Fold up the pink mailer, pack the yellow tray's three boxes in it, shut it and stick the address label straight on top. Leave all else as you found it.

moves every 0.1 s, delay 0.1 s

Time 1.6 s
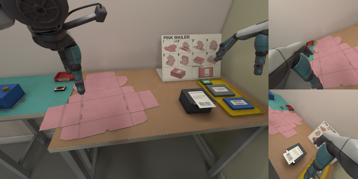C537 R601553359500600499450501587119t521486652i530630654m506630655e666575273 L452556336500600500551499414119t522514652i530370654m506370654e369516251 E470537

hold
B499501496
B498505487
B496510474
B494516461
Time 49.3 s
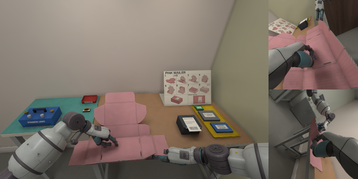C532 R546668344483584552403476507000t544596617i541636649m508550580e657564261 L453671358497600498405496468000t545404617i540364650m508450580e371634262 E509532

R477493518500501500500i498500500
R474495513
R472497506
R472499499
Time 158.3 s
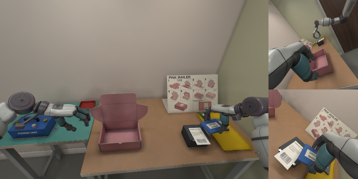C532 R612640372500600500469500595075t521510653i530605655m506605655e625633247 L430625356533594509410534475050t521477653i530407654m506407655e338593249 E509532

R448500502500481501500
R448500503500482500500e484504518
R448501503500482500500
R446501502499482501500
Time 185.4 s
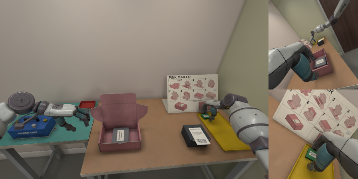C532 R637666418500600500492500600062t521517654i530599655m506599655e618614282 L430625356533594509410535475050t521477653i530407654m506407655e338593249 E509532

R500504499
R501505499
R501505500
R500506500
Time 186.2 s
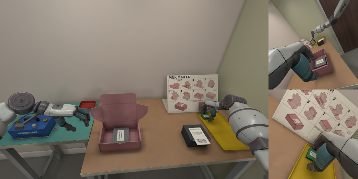C532 R637668418500600501492499600061t521517654i530598654m506598654e617614282 L430625356533594509410535475050t521477653i530407654m506407655e338593249 E509532

R500500500t500506499m500501500
R500500500t500509500
R500500500t500504500
Rt500503500
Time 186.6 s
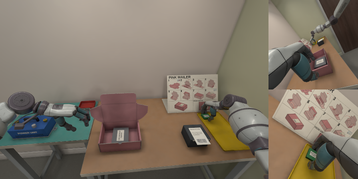C533 R637668418500600500492500600054t521524653i530598654m506598654e617614281 L430625356533594509410535475050t521477653i530407654m506407655e338593249 E509532

Rt500503500
hold
R500500500t500503500
R500497500t500503500
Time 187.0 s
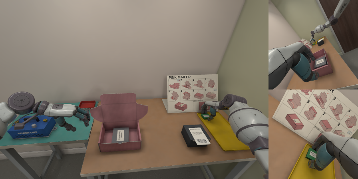C532 R637667418500600500492500600052t522527653i530598654m506599654e617614282 L430625356533594509410535475050t521477653i530407654m506407655e338593249 E509532

R500493500
R500488500t500502500
R499483499t500502500
R495476498
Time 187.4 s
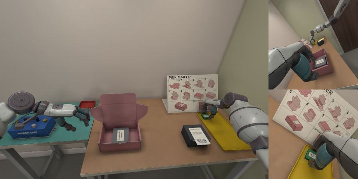C533 R637664418500600500492500600049t522529653i530598654m506599654e618613281 L430625356533594509410535475050t521477653i530407654m506407655e338593249 E509532

R491472496t499502500
R486468495500499500500
R482467492500497500500t500502500
R473466489500494500500t500502500
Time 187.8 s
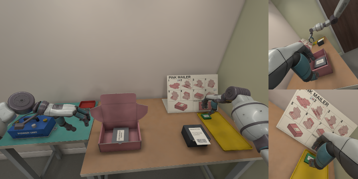C532 R632651416500600501491500600047t521531653i530598654m506599654e621613279 L430625356533594509410535475050t521477653i530407654m506407655e338593249 E509532

R465469486499491501500t500502500
R460479483499488501500t500502500
R458491482499485500500t500502500
R456499481499483501500
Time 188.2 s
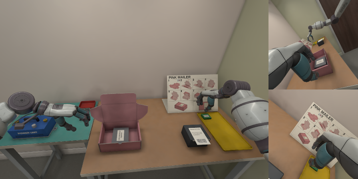C532 R617640409501600501476500597045t521534653i530598654m506599654e623615276 L430625356533594509410535475050t521477653i530407654m506407655e338593249 E509532

R455500480499483501500t500502500
R453501479499482501500
R450501479499482501500
R450501478499482501500t500501500
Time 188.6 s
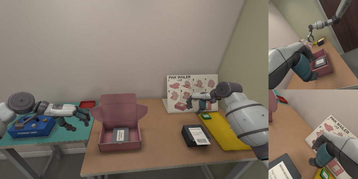C532 R597639400501600501452500588043t522536653i530598654m506599654e622619272 L430625356533594509410535475050t521477653i530407654m506407655e337593249 E509532

R450502478499482501500
R450501478499482501500t500501500
R449501478499483501500
R449502478499483501500
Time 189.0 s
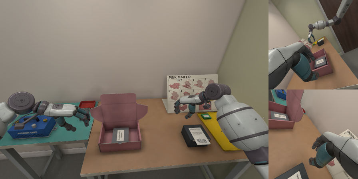C532 R576639390501600501430500572042t522537653i530598654m506599654e619623271 L430625356533594509410535475050t521477653i530407654m506407655e338593249 E509532

R449502479499483501500t500501500
R449501480499482501500t500498500i500499500
R448501480499482501500t500501499i500497500m500499500
R449501480499482500500t499499500m500497500
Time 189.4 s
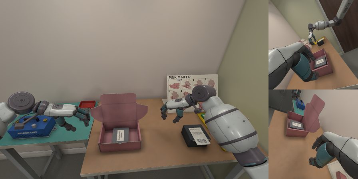C532 R554640381500600500414500552042t522537653i530598654m506599654e614626272 L430625356533594509410534475050t521477653i530407654m506407655e338593249 E509532

R449501482500482501500t500500501i500495500m500496500
R449501485500484501500i500495500m500496500
R448501488499486501500t500501500i500495500m500496500
R447502492499487500500t500504499i500495500m500496500
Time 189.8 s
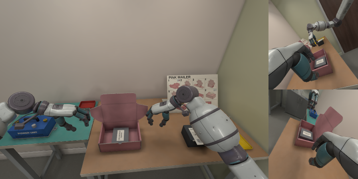C532 R531640373500600501404500529037t522536654i530592654m506594654e607628277 L430625356533594509410534475050t521477653i530407654m506407655e337593249 E509532

R446503496499487500500i500496500m500496500
R446502500500487501500t500502500i500495500m500496500
R447503501500488501500i500496500m500496500
R450503501500488500500t500501500i500496500m500496500
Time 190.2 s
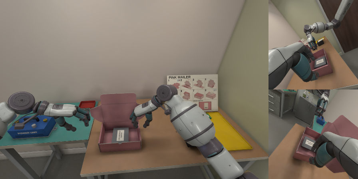C533 R508641372500600500400500509028t522540653i530586654m506589654e594628286 L430625356533594509409534475050t521477653i530407654m506407655e338593249 E509532

R454503500500488500500t500502500i500496500m500496500e479485522
R460504499i500496500m500496500e486486517
R465506498500498501500t500502500i500495500m500496500
R469509497t500502500i500495500m500496500
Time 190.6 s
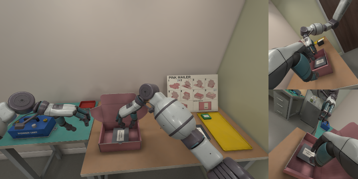C533 R489643372501600500400501496021t522541653i530581654m506584654e583623295 L430625356533594509410534475050t521477653i530407654m506407655e338593249 E509532

R473507498t499503500i500495500m500496500
R485505499i500495500m500496500
Rt500503500i500495500m500496500
R501500500t500503500i500495500m500496500
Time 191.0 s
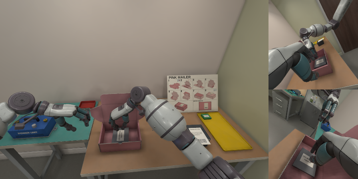C533 R480646371500600500400500496011t521545653i530574655m506578654e576624296 L430625356533594509410535475050t521477653i530407654m506407655e338593249 E509532

Rt500503500i500495500m500496500
R500500500t500503500i500495500m500496500
Rt500503500i500495500m500496500
Rt500503500i500495500m500496500
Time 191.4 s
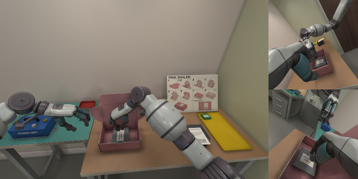C532 R479646371500600500400500496003t522548653i530568655m506573654e576624296 L430625356533594509410535475050t521477653i530407654m506407655e338593249 E509532

R501500500t500496500i500504499m500499500
R508497500t500491500i500511500m500504500
R515494499t500489500i500512500m500508500
R522493498500504500500t500488500i500511500m500510500
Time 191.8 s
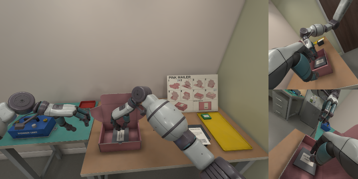C533 R482645371500600500400500496011t522543653i530574655m506574654e577624296 L430625356533594509410535475050t521477653i530407654m506407655e338593249 E509532

R528493496500507500500t500489500i500510500m500511500
R536494495500510500500t500489500i500511500m500511500
R542494494500511500500t500489500i500511500m500511500
R548494494500512500500t500488500i500511500m500510500
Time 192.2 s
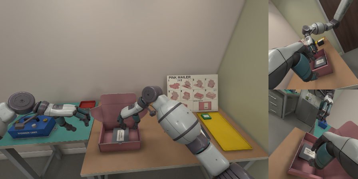C533 R495642369500600500400500508038t521529653i530588655m506588654e587626291 L430625356533594509410535475050t521477653i530407654m506407655e338593249 E509532

R551494495500512500500t500489500i500510500m500510500
R551496498499511500500
R550497502499511500500
R548498508500513500500
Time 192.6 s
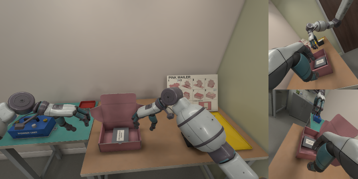C532 R517640368500600500403500525061t521517653i530599655m506599654e602627281 L430625356533594509410535475050t521477653i530407654m506407655e338593249 E509532

R546500513500515499500
R547500516500516499500
R548500518500517500500
R548500519500517500500
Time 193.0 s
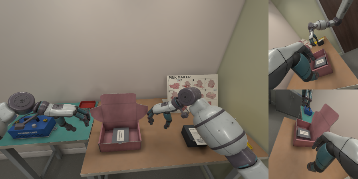C532 R541639375499600500413500550062t521517653i530599655m506600654e615626272 L430625356533594509410535475050t521477653i530407654m506407655e338593249 E509532

R550500520500517499500
R550500520500517499500
R551500521501517500500
R551500522501517500500
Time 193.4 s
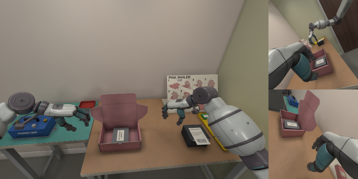C532 R560639382500600499427500568062t521517653i530599655m506600654e620624270 L430625356533594509410535475050t521477653i530407654m506407655e338593249 E509532

R551500522500517499500
R549499522500517499500
R549500523501517499500
R550500523501517499500
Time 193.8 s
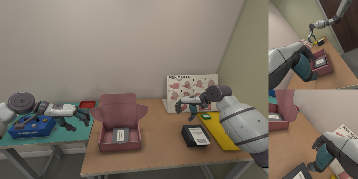C532 R585639394499600499450500587062t521517653i530599655m506600654e625620268 L430625356533594509410535475050t521477653i530407654m506407655e338593249 E509532

R549500523501517499500
R547499523501517499500
R545501522501517499500
R544503523501514499500
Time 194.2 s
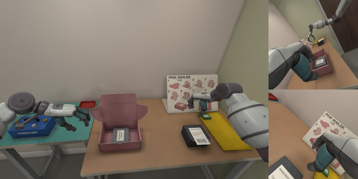C532 R604639402499600499471500596062t521517653i530599655m506600654e626617270 L430625356533594509410535475050t521477653i530407654m506407655e338593249 E509532

R543507523501510499500
R543514523501507499500
R541521522500506499500
R534524519500506499500
